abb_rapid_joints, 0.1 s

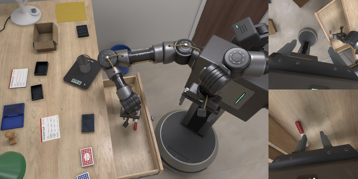R joints 81 54 -103 123 -83 -14 131, 373 -368 59, -7 -10 -99, 47 -88 6, 46. L joints 160 -10 -117 87 -42 70 -158, 381 -70 524, 0 0 -100, 0 -100 0, 110. Torso joints 693. Camera 861 -81 1276, -47 -26 -84, -56 83 5
T_ROB_R: MoveAbsJ [80.7,54.1,-102.8,123.4,-82.8,-14.2,131.5], vmax, fine, tool0;
T_ROB_R: g_MoveTo 45.8;
T_ROB_L: MoveAbsJ [159.6,-10.2,-117.4,87.0,-42.1,69.7,-158.0], vmax, fine, tool0;
T_ROB_L: g_MoveTo 110.0;
Set_torso [693.2];

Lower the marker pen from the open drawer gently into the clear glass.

T_ROB_R: MoveAbsJ [87.3,43.3,-110.7,118.5,-80.1,-4.2,135.8], vmax, fine, tool0;
T_ROB_L: MoveAbsJ [159.6,-10.2,-117.3,87.0,-42.2,69.6,-157.9], vmax, fine, tool0;
